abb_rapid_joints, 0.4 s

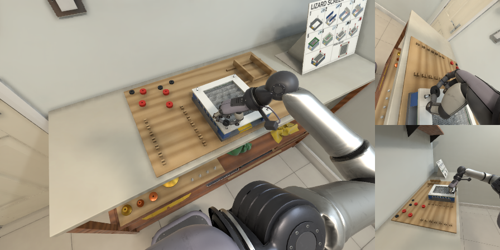R joints 128 115 66 130 -76 -76 -30, 333 -286 974, 1 0 -100, 66 75 1, 10, tips 14 23 90, 15 55 91, 5 38 54, -8 36 48. Torso joints 754. Base. Head -27 56. Camera 113 -35 1416, 51 -25 -82, -45 -89 0
MoveAbsJ [127.9,114.5,66.2,129.9,-76.0,-75.7,-29.9], vmax, fine, tool0;
g_MoveTo 10.2;
Set_thumb [14.3,23.3,90.2];
Set_index [14.7,54.6,91.4];
Set_middle [5.2,37.6,53.9];
Set_ring [-8.5,35.9,48.3];
Set_torso [754.4];
Set_base [0.0,0.0,0.0];
Set_head [-26.6,55.6];

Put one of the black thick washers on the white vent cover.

MoveAbsJ [127.4,115.4,66.1,129.7,-76.4,-75.8,-30.3], vmax, fine, tool0;
g_MoveTo 0.0;
Set_thumb [14.2,25.0,88.8];
Set_index [15.5,49.8,89.4];
Set_middle [5.2,37.6,53.8];
Set_ring [-8.4,35.9,48.2];
Set_base [0.0,0.1,0.0];
